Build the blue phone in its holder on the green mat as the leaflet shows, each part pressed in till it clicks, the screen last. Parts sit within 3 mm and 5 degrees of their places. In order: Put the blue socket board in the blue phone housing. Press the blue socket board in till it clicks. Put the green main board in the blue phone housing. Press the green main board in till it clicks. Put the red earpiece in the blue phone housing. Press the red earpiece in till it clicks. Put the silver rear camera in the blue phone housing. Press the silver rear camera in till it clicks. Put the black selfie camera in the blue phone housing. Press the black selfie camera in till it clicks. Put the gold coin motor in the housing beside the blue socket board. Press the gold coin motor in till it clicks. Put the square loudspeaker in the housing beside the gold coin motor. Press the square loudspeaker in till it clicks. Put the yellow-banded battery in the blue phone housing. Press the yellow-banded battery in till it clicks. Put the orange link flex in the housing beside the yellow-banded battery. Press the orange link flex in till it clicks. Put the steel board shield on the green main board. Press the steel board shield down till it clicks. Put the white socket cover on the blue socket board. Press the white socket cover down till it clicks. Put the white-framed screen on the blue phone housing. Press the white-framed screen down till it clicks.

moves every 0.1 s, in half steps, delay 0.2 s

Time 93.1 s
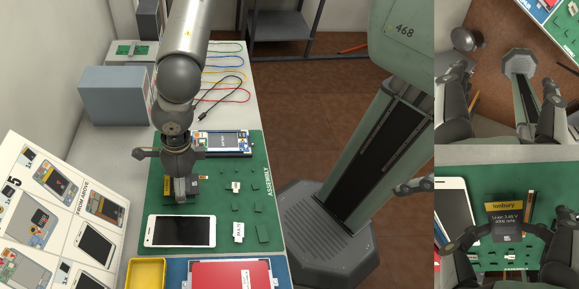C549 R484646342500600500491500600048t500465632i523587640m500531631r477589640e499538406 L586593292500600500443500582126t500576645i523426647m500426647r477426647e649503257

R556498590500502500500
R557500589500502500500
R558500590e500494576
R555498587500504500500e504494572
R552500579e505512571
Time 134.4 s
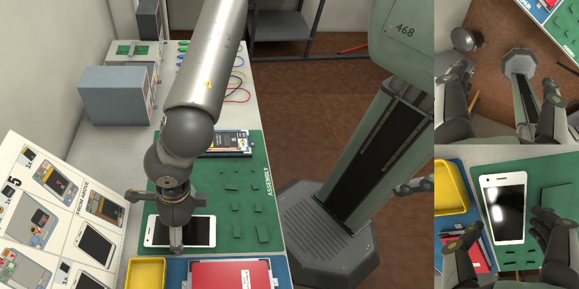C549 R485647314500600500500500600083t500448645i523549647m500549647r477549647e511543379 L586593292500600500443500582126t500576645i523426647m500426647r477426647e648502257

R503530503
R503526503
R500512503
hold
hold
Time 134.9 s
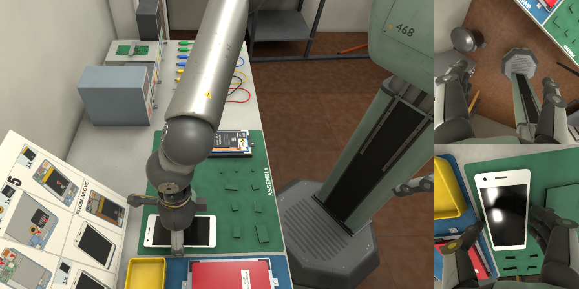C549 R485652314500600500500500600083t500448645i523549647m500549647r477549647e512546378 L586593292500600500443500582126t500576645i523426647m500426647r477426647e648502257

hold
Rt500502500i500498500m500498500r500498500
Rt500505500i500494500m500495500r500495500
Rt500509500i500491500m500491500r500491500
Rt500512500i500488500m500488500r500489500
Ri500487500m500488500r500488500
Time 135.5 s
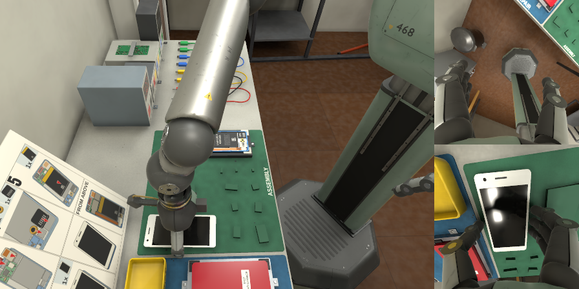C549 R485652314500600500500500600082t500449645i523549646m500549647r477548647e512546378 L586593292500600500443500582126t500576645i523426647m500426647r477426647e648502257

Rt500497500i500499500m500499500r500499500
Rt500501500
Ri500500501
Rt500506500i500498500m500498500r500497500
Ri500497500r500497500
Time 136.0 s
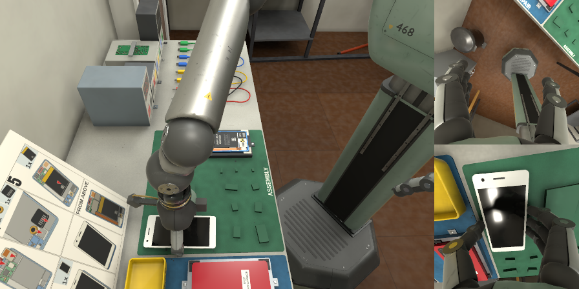C549 R485652314500600500500500600074t500451645i523543646m500543647r477543647e512546378 L586593292500600500443500582126t500576645i523426647m500426647r477426647e648502257

hold
hold
R502484504
R503466506
R503454517
R511456532
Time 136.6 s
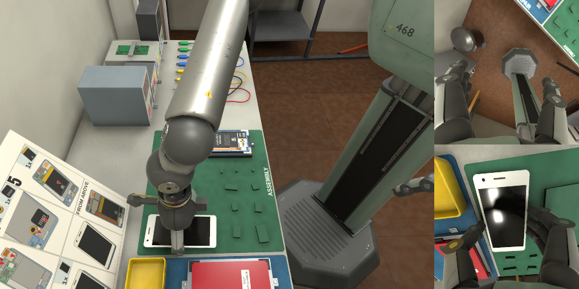C549 R485650314500600500500500600073t500453645i523543646m500543647r477543647e512546378 L586593292500600500443500582126t500576645i523426647m500426647r477426647e648502257

R519472559500498500500
R527488580
R530496591499498499500
R532498595499498499500
R533498596
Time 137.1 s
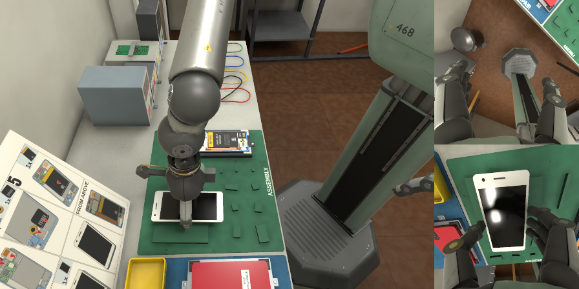C549 R490643328500600500499500600073t500453645i523543646m500543647r477543647e504537392 L586593292500600500443500582126t500576645i523426647m500426647r477426647e649502257

R535498595
R533498594501498499500
R533500594
R533500594500498500500e494492577
R533500594500498500500e499492578
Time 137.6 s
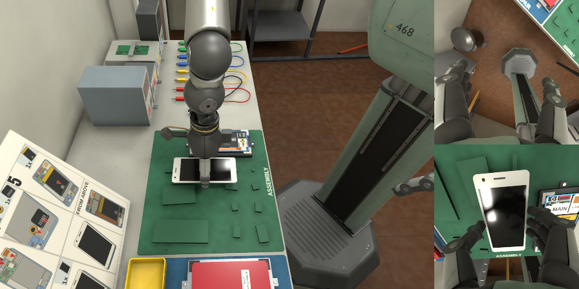C549 R498643354500600500498500600073t500453645i523543646m500543647r477543647e497533417 L586593292500600500443500582126t500576645i523426647m500426647r477426647e649502257

R533502591e500512582
R530508585e502528583
R521518566e503528558
R513524542e503530532
R506516520e501522514
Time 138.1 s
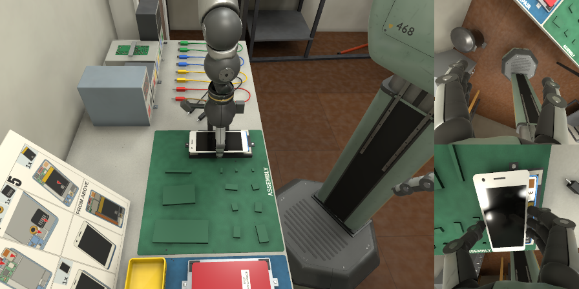C549 R506645378500600500497501600073t500453645i523543646m500543647r477543647e497535440 L586593292500600500443500582126t500576645i523426647m500426647r477426647e648502257

hold
hold
hold
R503502503500498500500
R503506503
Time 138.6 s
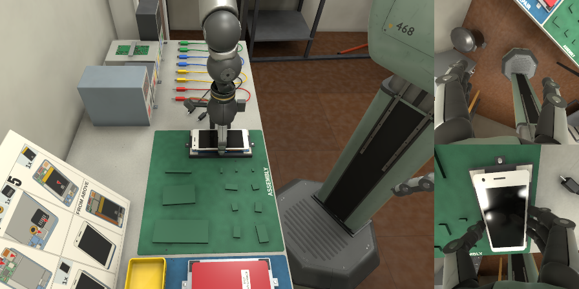C549 R507648381500600500497500600073t500453645i523543646m500543647r477543647e497539445 L586593292500600500443500582126t500576645i523426647m500426647r477426647e648502257

R501506501
hold
R501500501
hold
hold
Rt500503500i500498500r500498500
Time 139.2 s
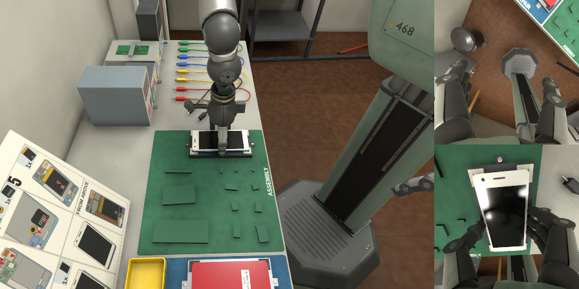C549 R507649382500600500496500600073t500453645i523543646m500543647r477543647e497539445 L586593292500600500443500582126t500576645i523426647m500426647r477426647e648502257

Rt500501500i500499500m500499500r500499500
Rt500499500i500501500m500501500r500501500
hold
Rt500499500i500502500m500502500r500501500
Rt500499500m500502500r500502500
Rt500497500i500504500m500504500r500504500
Rt500496500
Rt500497500i500504500m500504500r500504500
Rt500499500i500503500
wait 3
R503484500
R503472500
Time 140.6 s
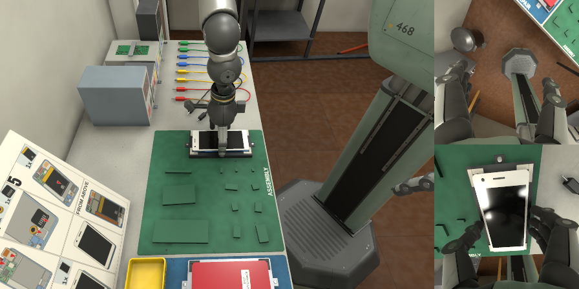C549 R507649382500600500496500600083t500448645i523549646m500549647r477549647e497539445 L586593292500600500443500582126t500576645i523426647m500426647r477426647e648502257

R501478501
hold
hold
hold
hold
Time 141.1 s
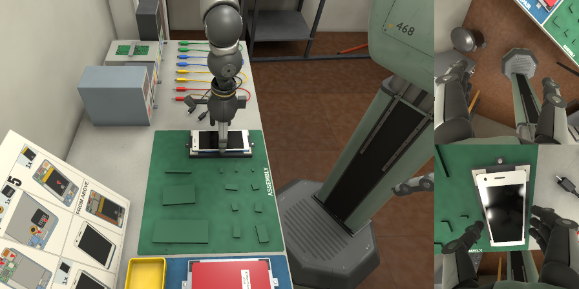C549 R507646382500600500496500600083t500448645i523549646m500549647r477549647e498538446 L586593292500600500443500582126t500576645i523426647m500426647r477426647e648502257

hold
R501498499
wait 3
R503500476
R504500452
R504500440
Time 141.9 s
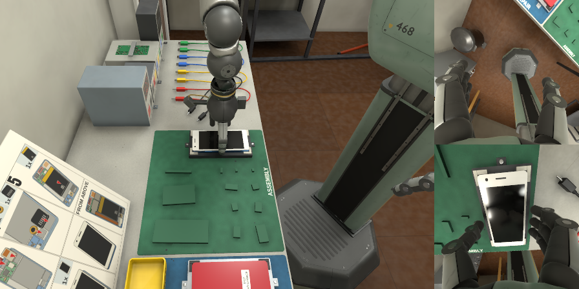C549 R507646381501600500496500600083t500448645i523549646m500549647r477549647e498538446 L586593292500600500443500582126t500576645i523426647m500426647r477426647e648502257

R504502443
R503512465
R501522490
R503526503
R503534506
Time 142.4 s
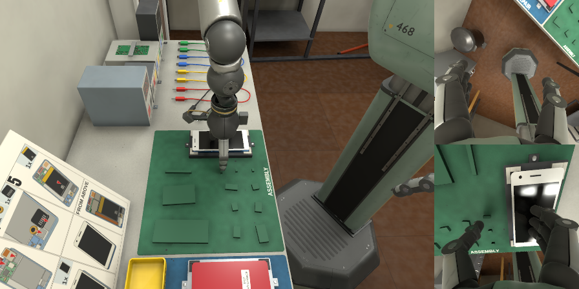C549 R508647368501600500496500600083t500448645i523550646m500550646r477549647e496539432 L586593292500600500443500582126t500576645i523426647m500426647r477426647e648502257

R500534506
Ri500498501m500498501
Ri500497502
R502530510490500499500m500497502r500497502
Ri500496502m500496502
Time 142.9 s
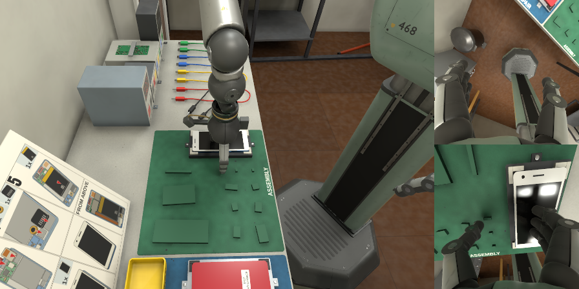C549 R508648367499600505496495600085t500449645i523552645m500552645r477551646e496539428 L587593292500600500443500582126t500576645i523426647m500426647r477426647e648502257

Ri500496502r500496502
R502526510t500498500i500499502m500499502r500499502
R500508508t500494500i500503502m500503502r500503502
R500488508t500492500i500507502m500507502r500507502
R502476510i500508501m500508501r500509501e501484540
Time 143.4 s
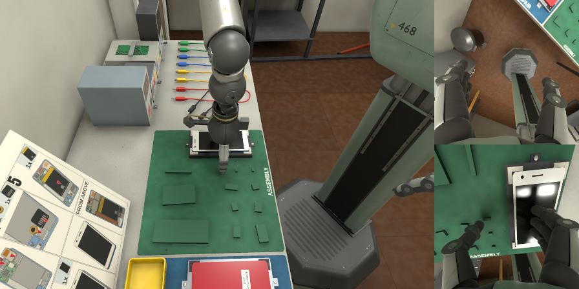C549 R508648367499600506496494600084t500449645i523551646m500551646r477551646e496539427 L587593292500600500443500582126t500576645i523426647m500426647r477426647e648502257

R506464508i500506499m500505499r500505499
R513444512i500502499
R516428518i500500499m500500499r500500499
R521420522
R522424526
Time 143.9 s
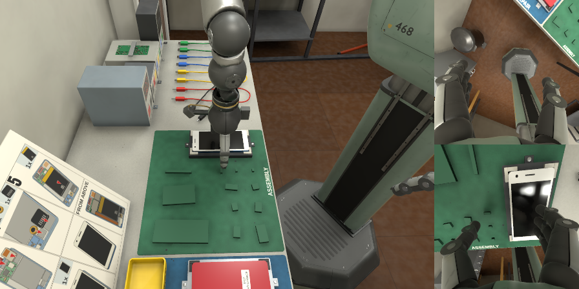C549 R509640369500600501496499600098t500442645i523558647m500558647r477558647e496535434 L586593292500600500443500582126t500576645i523426647m500426647r477426647e648502257

R519440521
R513464515e506478517
R509482508e503486508
R503494503500500500500e501494501
hold
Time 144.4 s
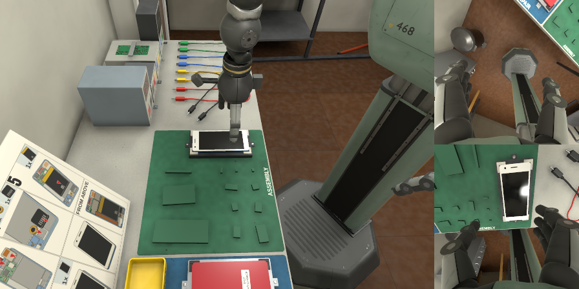C549 R513623375500600500496500600099t500441645i523558647m500558647r477558647e499526443 L586593292500600500443500582126t500576645i523426647m500426647r477426647e648502257

hold
hold
hold
hold
hold
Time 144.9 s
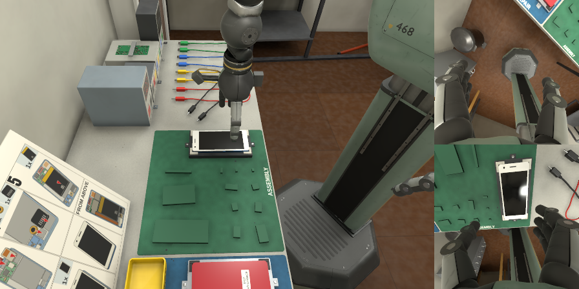C549 R513623375500600500496500600099t500441645i523558647m500558647r477558647e499525443 L586593292500600500443500582126t500576645i523426647m500426647r477426647e648502257

hold
hold
hold
hold
hold
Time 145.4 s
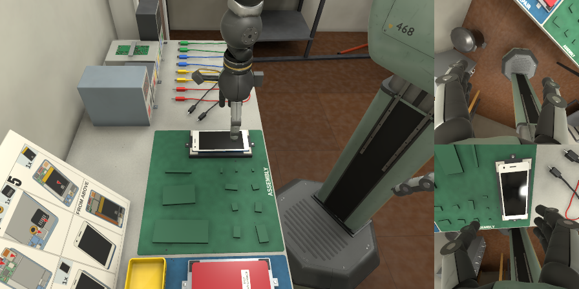C549 R513623375500600500496500600099t500441645i523558647m500558647r477558647e499525443 L586593292500600500443500582126t500576645i523426647m500426647r477426647e648502257

done
